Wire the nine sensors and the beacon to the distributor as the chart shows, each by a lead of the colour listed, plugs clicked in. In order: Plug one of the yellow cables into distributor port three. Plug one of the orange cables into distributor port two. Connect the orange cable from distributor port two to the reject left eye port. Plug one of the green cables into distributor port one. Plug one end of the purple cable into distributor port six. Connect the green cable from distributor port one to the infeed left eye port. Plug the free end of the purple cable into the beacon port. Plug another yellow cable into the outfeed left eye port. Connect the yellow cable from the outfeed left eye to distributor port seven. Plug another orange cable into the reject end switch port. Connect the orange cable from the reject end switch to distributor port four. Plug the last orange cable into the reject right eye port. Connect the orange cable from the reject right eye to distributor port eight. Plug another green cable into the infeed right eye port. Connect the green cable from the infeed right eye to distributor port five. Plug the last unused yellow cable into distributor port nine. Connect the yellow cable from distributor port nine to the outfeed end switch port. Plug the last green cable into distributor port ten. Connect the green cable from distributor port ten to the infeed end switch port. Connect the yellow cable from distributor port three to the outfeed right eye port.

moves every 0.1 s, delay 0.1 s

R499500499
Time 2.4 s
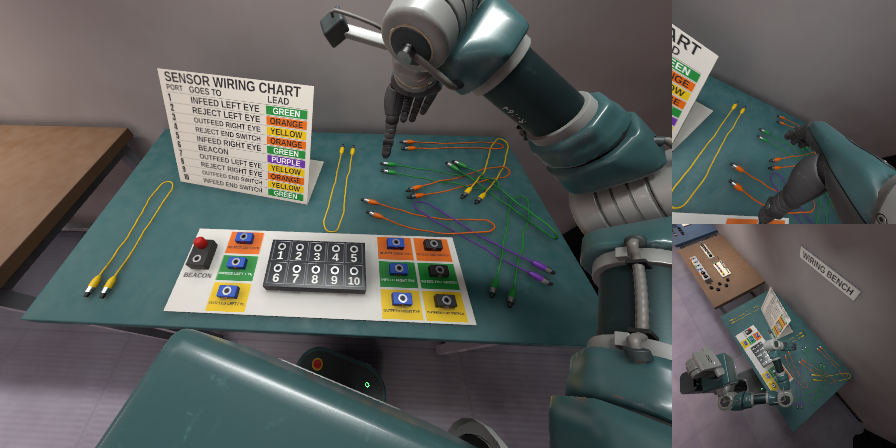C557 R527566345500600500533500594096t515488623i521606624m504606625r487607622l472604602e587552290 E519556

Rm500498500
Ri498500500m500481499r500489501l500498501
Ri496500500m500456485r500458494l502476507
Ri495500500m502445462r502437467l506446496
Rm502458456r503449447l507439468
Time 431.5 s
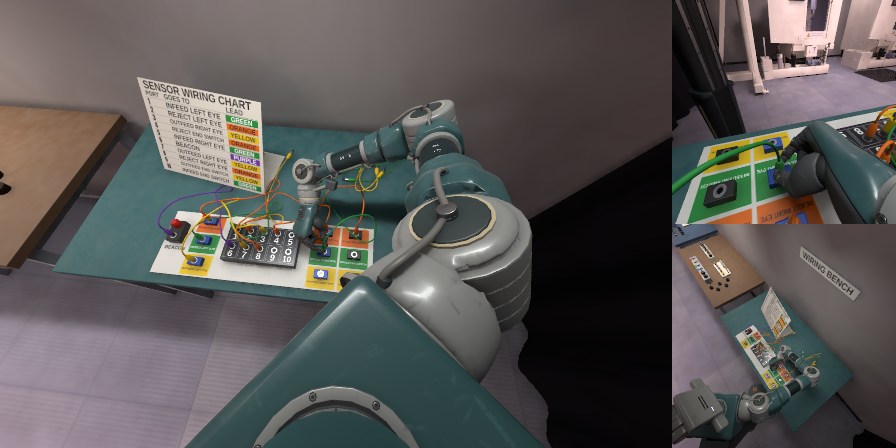C564 R490662309545579458438494422001t514536624i516558626m506545562r490543556l478542551e547583340 E456564

hold
hold
R501503498
R501501498
R501499498
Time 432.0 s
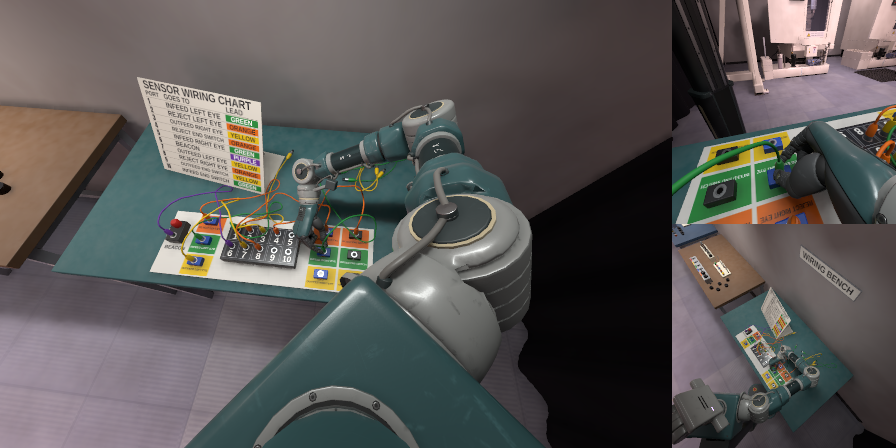C564 R490661308545579458438494422001t514535624i516558626m506545562r490543556l478542551e547583340 E456564

R501498498
R500497498
R500497498
hold
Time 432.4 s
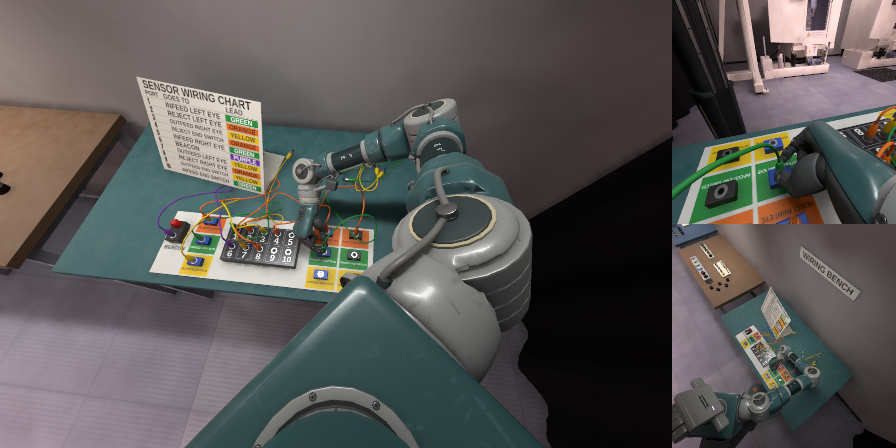C564 R490661308546579458438495422001t512535624i516558626m506545562r490543556l478542551e548582340 E456564

R499497498
hold
hold
R499499498
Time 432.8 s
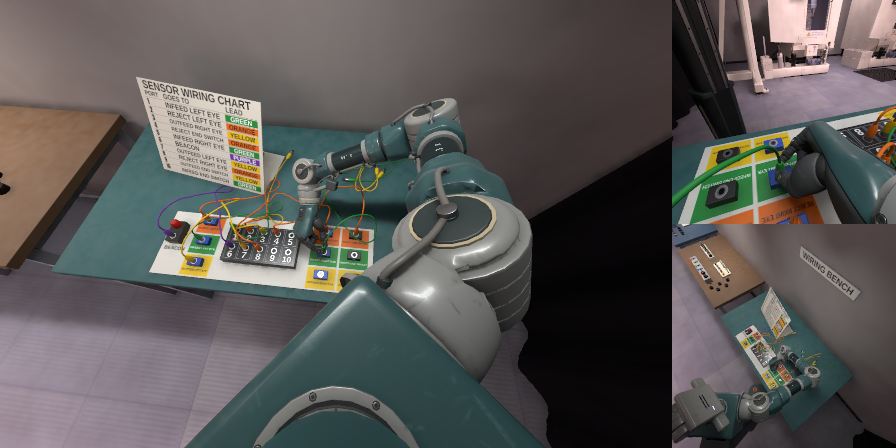C564 R490661308546579458438495422001t511535624i516558626m506545562r490543556l478542551e548582339 E456564

R499501498t504525490i505474488
Rt501509497i501491497
R499499498t500499500i500501500
Rt500499500
Rt500499500i500502500
Rt500499500i500502500
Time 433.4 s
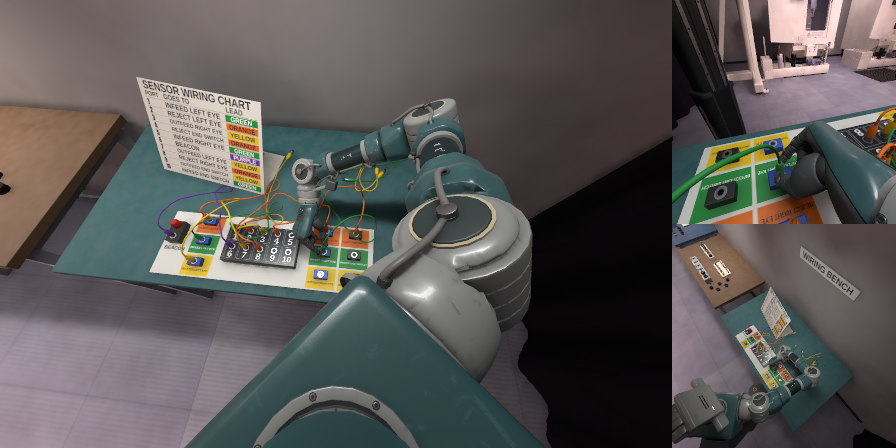C564 R490661308545579458438495422004t512533624i516560626m506545562r490543556l478542551e548582340 E456564

R501500499t500496500i499506500m500500502r500499501l500499501
Rt502495500r500499502l500500503
Rt503496500m500499507r500498506l500499504
Rt503499500m500497506r500499504l501498506
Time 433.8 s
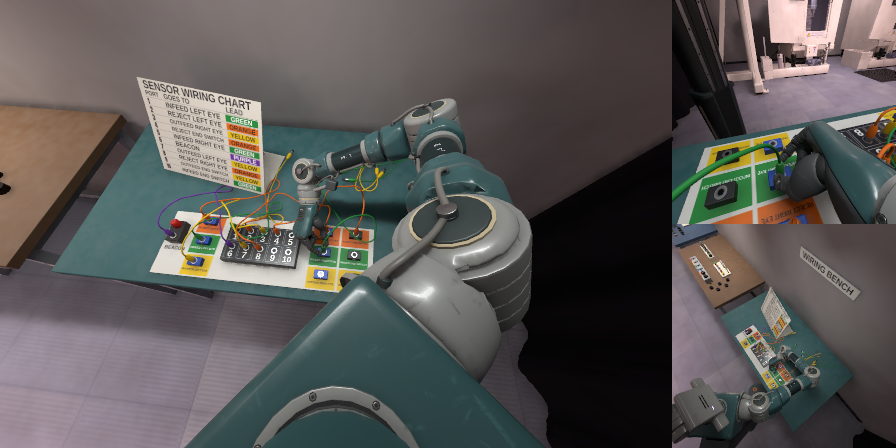C564 R490661308545579458438495422010t512529624i515564626m507545564r490542557l478541552e548582340 E456564

R501500499m500499507r500497504
Rm500500505r500498503l500500502
Rr500499503l500500502
Rr500500502
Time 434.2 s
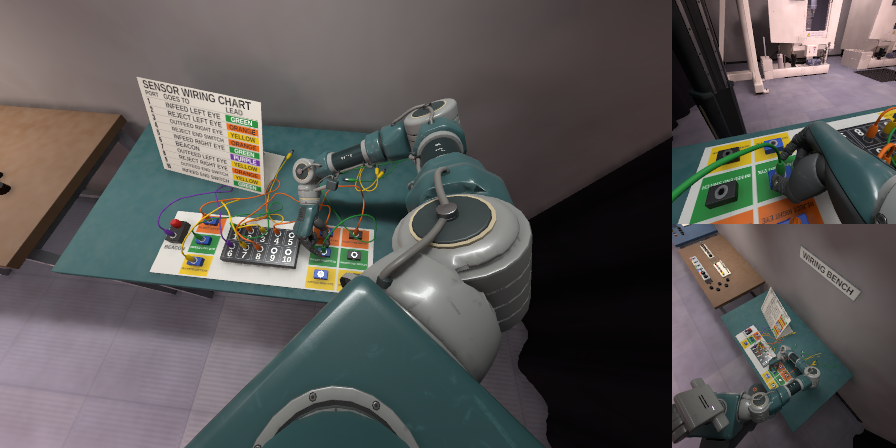C564 R490661308545579458438495422011t515528624i515566626m507543572r490539562l478540558e548582340 E456564

Rm500500502r500500502l501499502
R497493502501501501500r500501502
R491480508502501503500i500499499
R488466515505502508500
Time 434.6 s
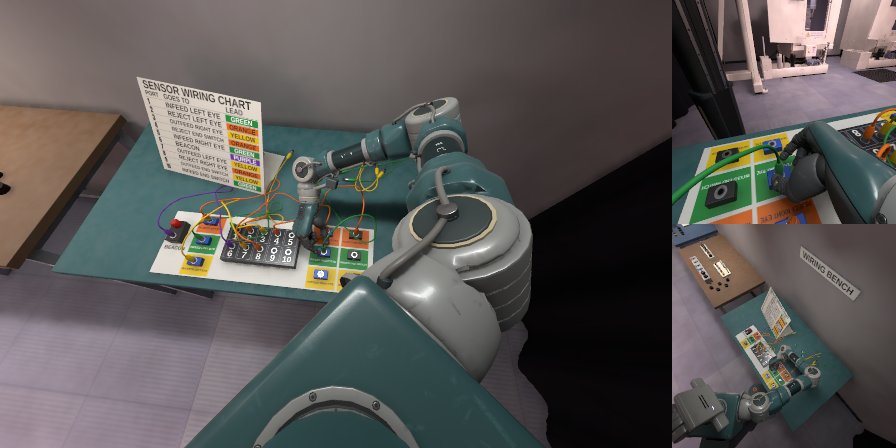C564 R489659309544580459437495423011t515528624i515566626m507543574r490540565l479539560e549582340 E456564

R490454520509503514500
R496449522513504519500
R501450521515504522500
R505455519515504522500
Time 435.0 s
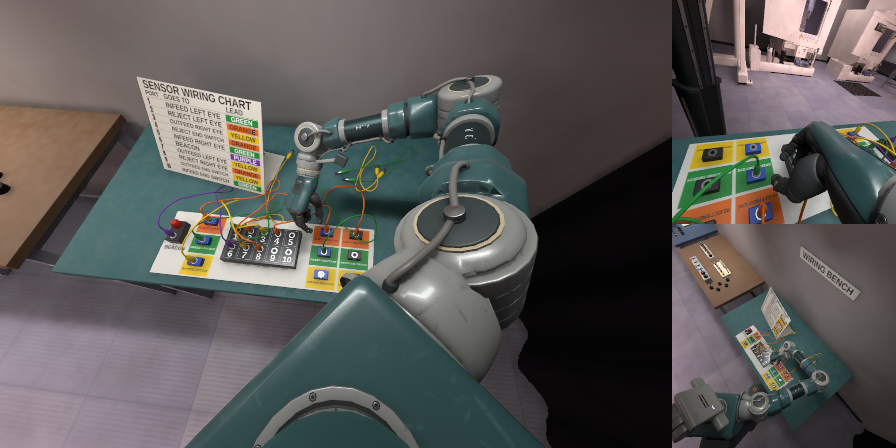C564 R485639319522593471435492425011t515528624i515565625m507543575r490540566l479539560e559571340 E456564

R506459518516504522500
R507463519517505522500
R508467519517505521500
R507474522518506520500
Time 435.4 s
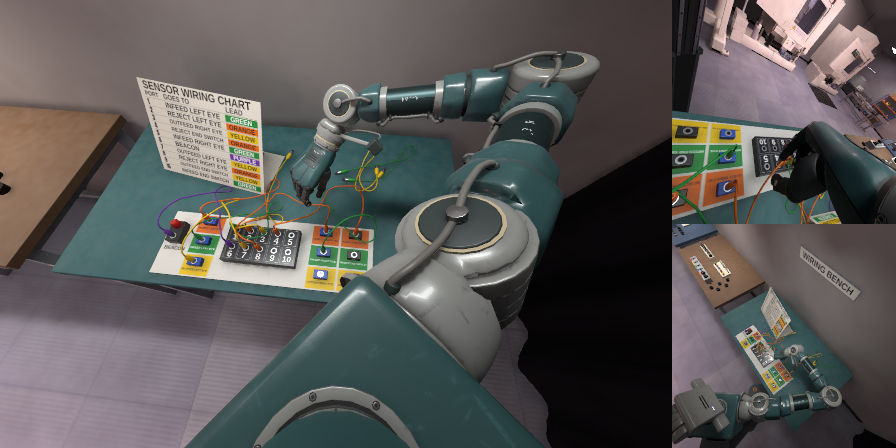C564 R486622329488599495433488427011t515528624i515565625m507543575r490540566l479539560e578558331 E456564

R504483528519508517500
R500500534519511512500
R495523539517514507500
R494538541516516505500
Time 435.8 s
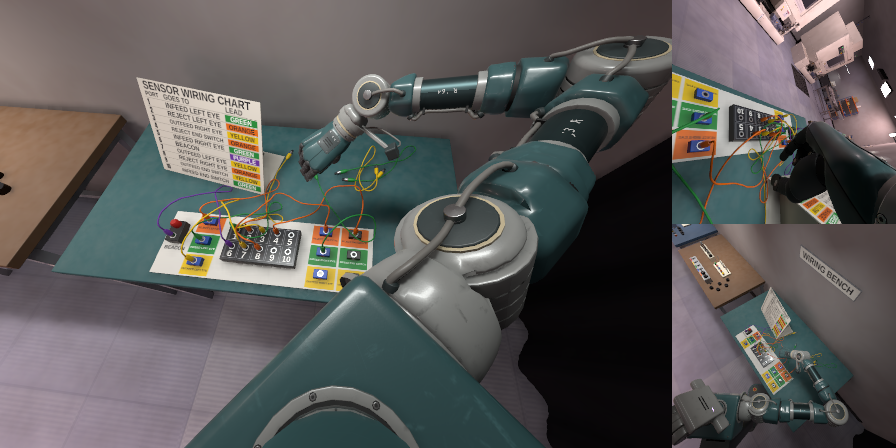C564 R486618344469591526426493434011t515528624i515565625m507543575r490540566l479539560e588549322 E456564

R496542541517516507500
R498538537519514509500
R500532532519512509500
R501526526517510508500
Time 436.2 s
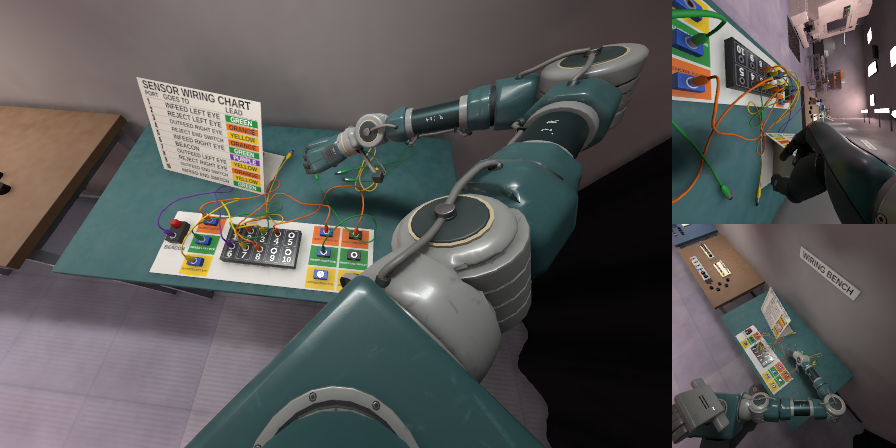C564 R485635363468577555413499451011t515528624i515565625m507543575r490540566l479539560e586553325 E456564

R500521520515508506500
R499513512510505504500
R499506503505502502500
R499501498
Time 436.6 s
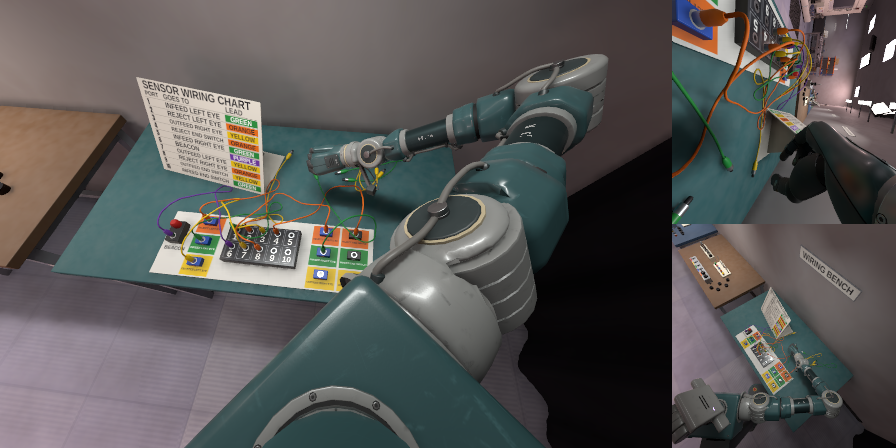C564 R486642372469563571409500459011t515528624i515565625m507543575r490540566l479539560e583558327 E456564

hold
hold
hold
R492511508500502500500
R486523518500503500500
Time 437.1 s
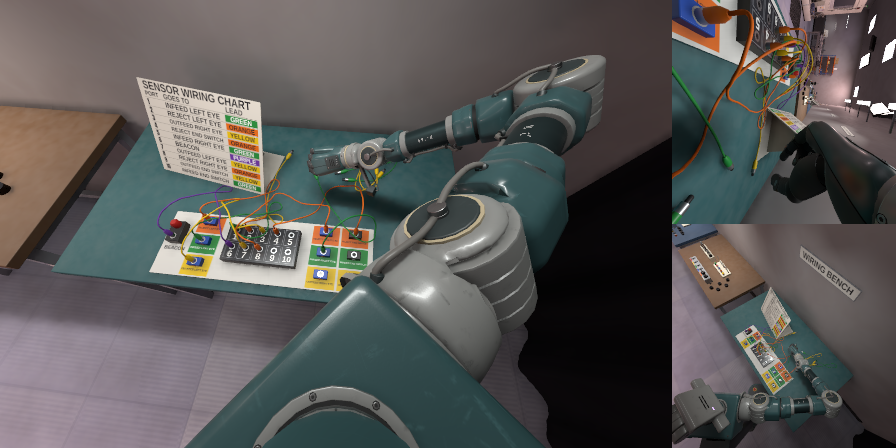C564 R486642372469563571409500459011t515528624i515565625m507543575r490540566l479539560e582558327 E456564

R486532521499503500500e476524514
R491535517500503500500
R497530508
R503524500
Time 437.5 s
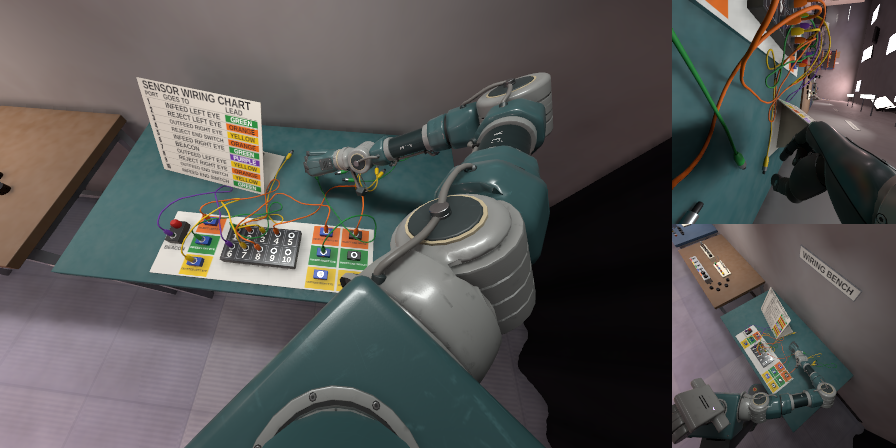C564 R482655381471563572407500463011t515528624i515565625m507543575r490540566l479539560e573568332 E456564

R503513497
hold
hold
hold
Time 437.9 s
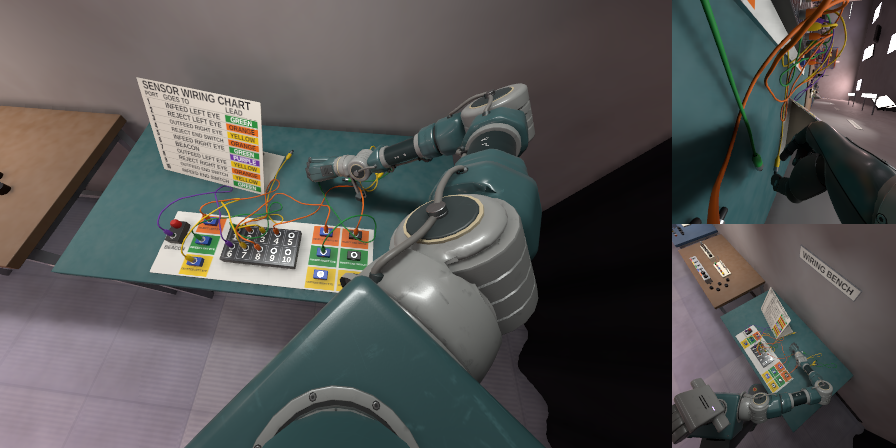C564 R482662382472563573407500464011t515528624i515565625m507543575r490540566l479539560e571572333 E456564

hold
hold
R499498497
hold
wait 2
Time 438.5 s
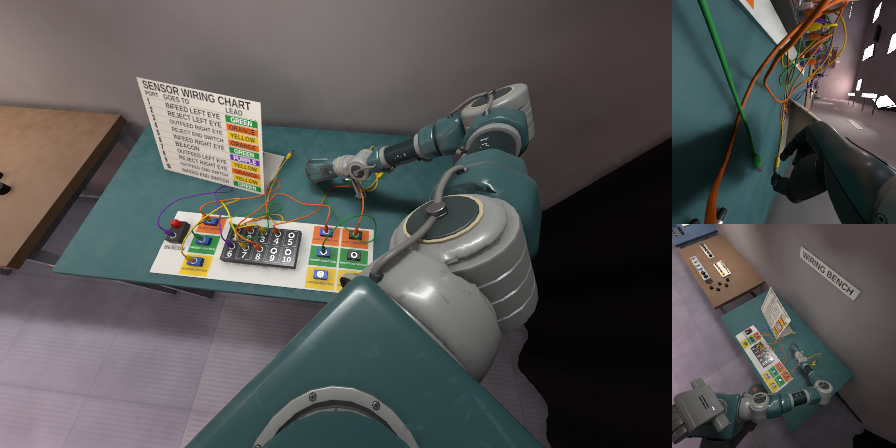C564 R482662382472563573407500464011t515528624i515565625m507543575r490540566l479539560e571572333 E456564

R500512498499500503500
R501524498498500505500
R501526497498500504500
R500519497499500502500
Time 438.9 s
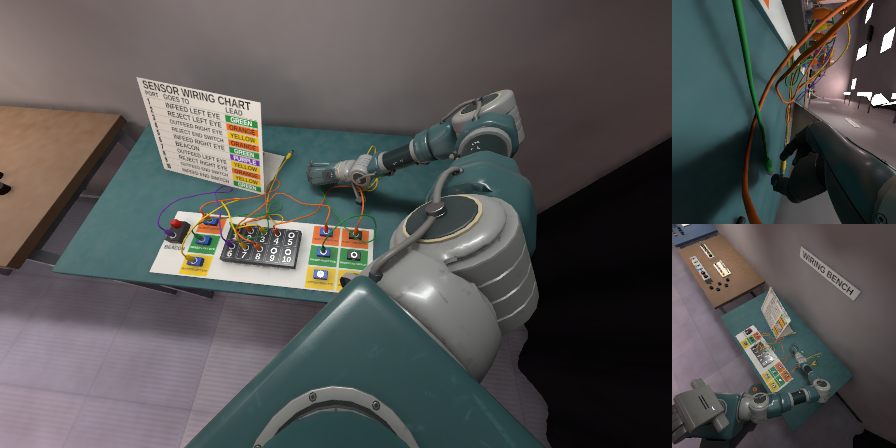C564 R482669382469563571407495464011t515528624i515565625m507543575r490540566l479539560e568575334 E456564

R499510497
R500503498
hold
Rt502500500
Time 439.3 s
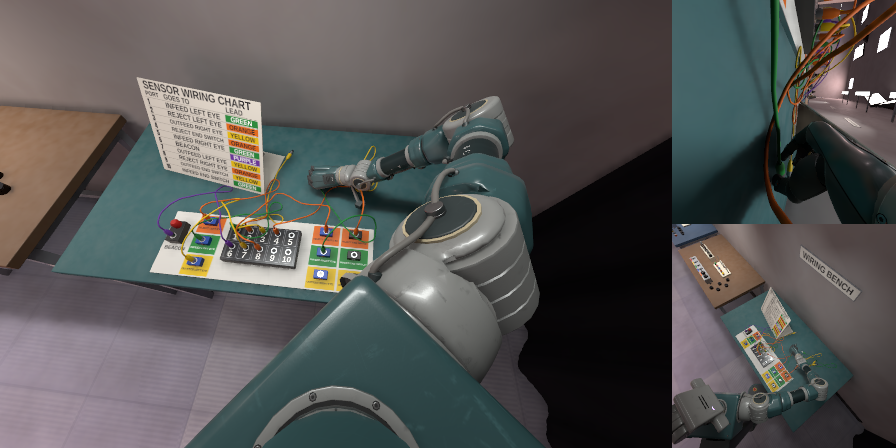C564 R482673381468563571407494464010t513529624i515565625m507543575r490540566l479539560e566578334 E456564

Rt503502500i500499500
Rt502504500i500496500
hold
Rt502504500i500496500
Rt502504500i500496500
Rt502504500i500496500
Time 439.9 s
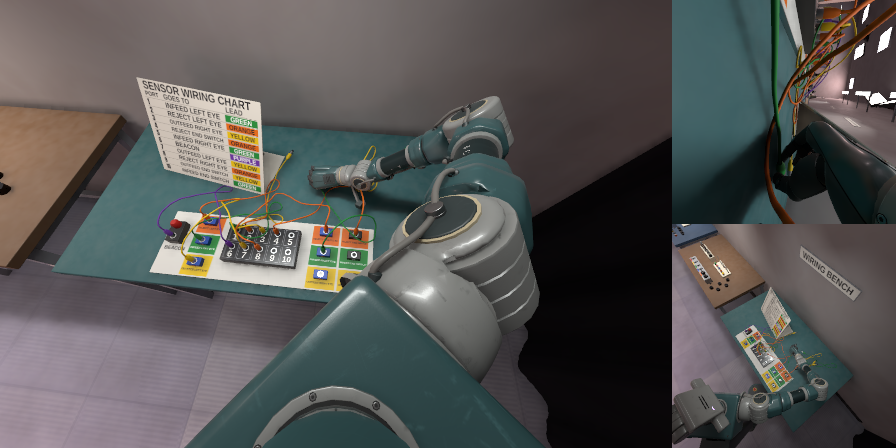C564 R483673382468563571407494464006t513531624i515561625m507543575r490540566l479539560e566578334 E456564

Rt502504500i500495500
Ri501497499m500500499
Rt503508497i501493497m500500498r500500498l500500498
Rt503513496i502489496m500500497r500500497
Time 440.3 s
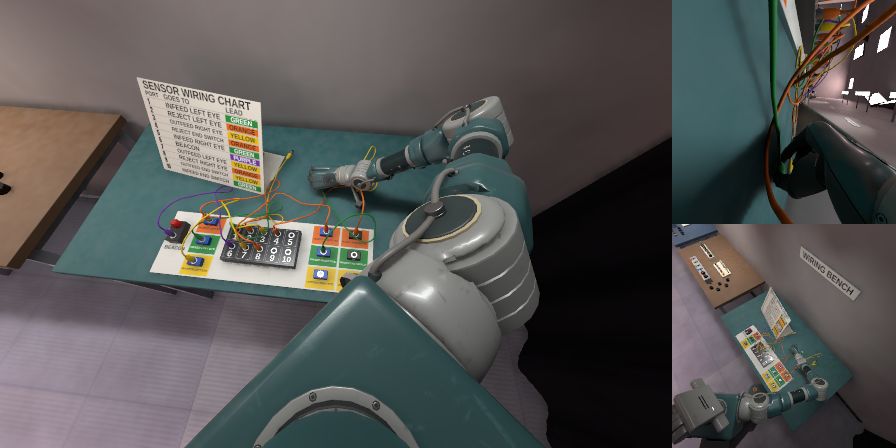C564 R482673382468563571407494464003t513533625i516559626m507543574r490540566l479539560e566578334 E456564

Ri502488496m500500497l501500497
Rm500500497r500500497
Rt503515495i502485494m500500497r500500497l501501497
Rt504523491i504478490m500500497
R500498498t505525490i505476489m500500497r500500497l500500498
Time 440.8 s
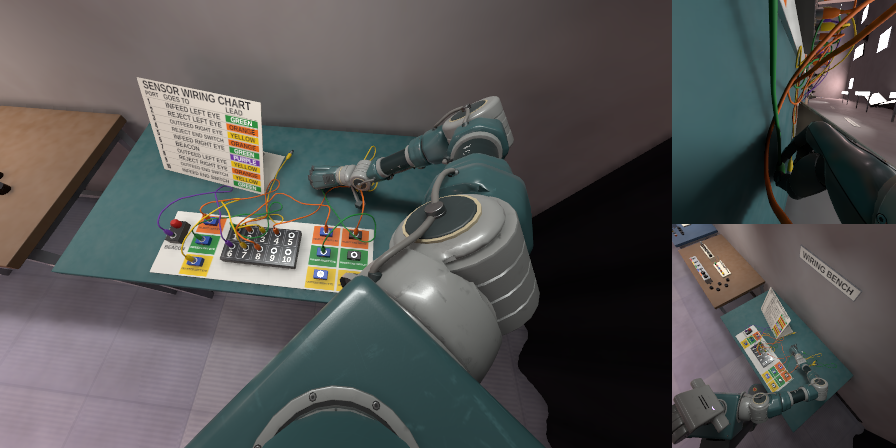C564 R482673382468563571407494464002t513534624i516559625m507543570r490540562l479539556e566578334 E456564

R498491498500501500500t505525490i505476489m500500497l500500498
R497483498500502500500m500500497r500501497l500500498
R496477500500505500500t503518493i503482493m500500497l500501498
R495476500501507500500t503511497i502490497m500500497l500501498
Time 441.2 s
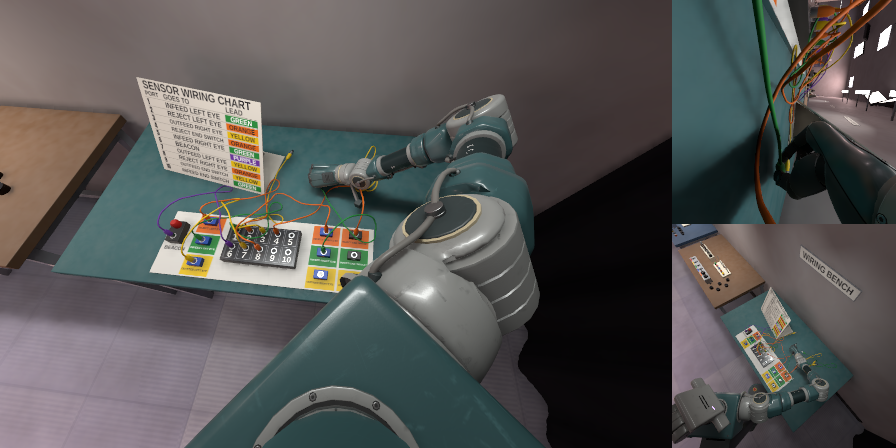C564 R482669381469563571406493465001t513534624i516558625m507544566r491540559l479540553e567577333 E456564

R494477500501508500500r499501499
R494479501501508499500t502511497i502489496m500501498r499501499l500501499
R494479501501509500500l500501499
R494478502501511500500
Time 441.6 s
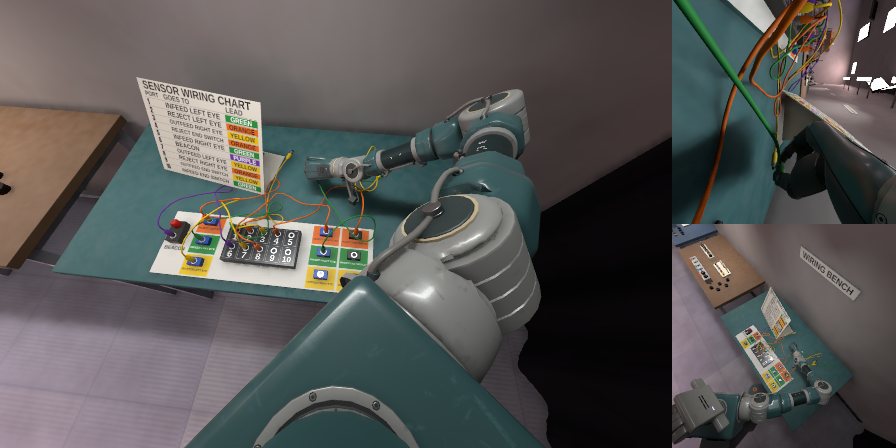C564 R480660383478563575403494476002t514534624i516559625m507544563r490541557l478541552e570573333 E456564

R494474504501513499500r500502499
R492468506502515499500
R491458509504514498500
R491450513506511498500
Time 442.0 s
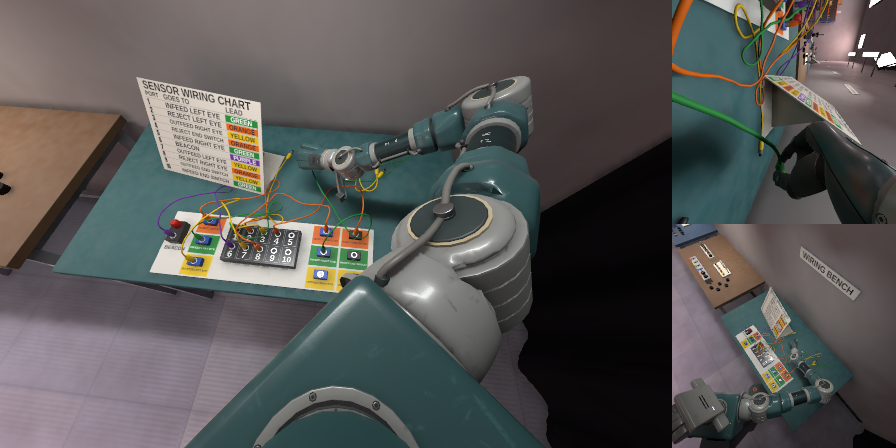C564 R478648385493561579400495495003t514534624i516558625m507545563r490543556l478542551e569569335 E456564

R492445516508502498500
R493443516508493499500
R493443513506490500500t502514496i502488496
R494447509503492500500t502516495i502486495
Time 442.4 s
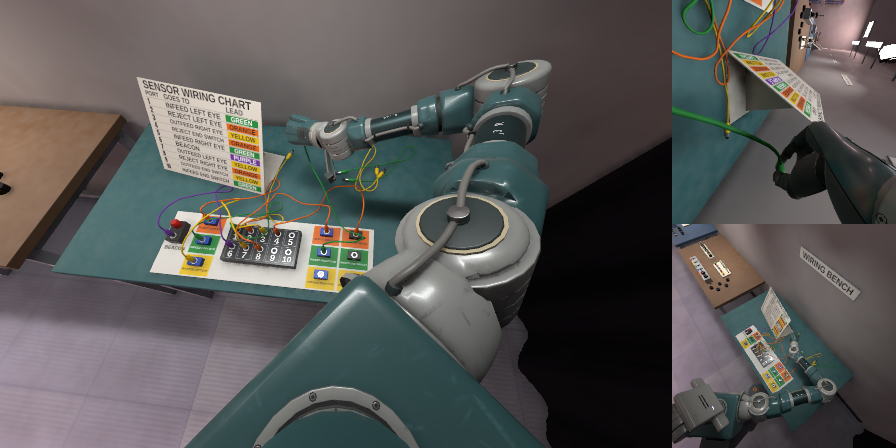C564 R475625392498553585400498498003t514534624i516558625m507545563r490543556l478542551e572562335 E456564

R494462497495496499500t502519493i503483493
R495479484487499499500t501516494i502484494
R496496472480502499500t501511496i501489496
R498509464476504499500
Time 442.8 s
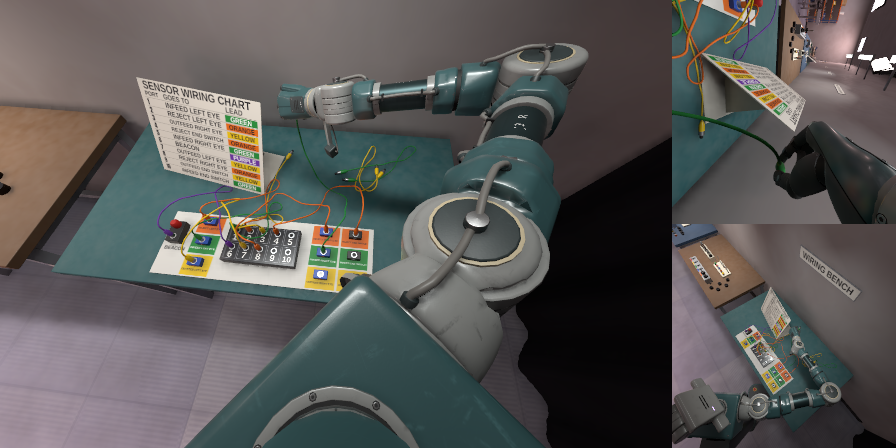C564 R472609392492559581400498491002t513534624i516558625m507545563r490543556l478542551e575556333 E456564

R499515460474505498500e499495502
R500516459473506498500t502515495i502487495e496496503
R499516460473507498500t503517494i503484494e495497504
R499516461473508498500t503520493i503482493
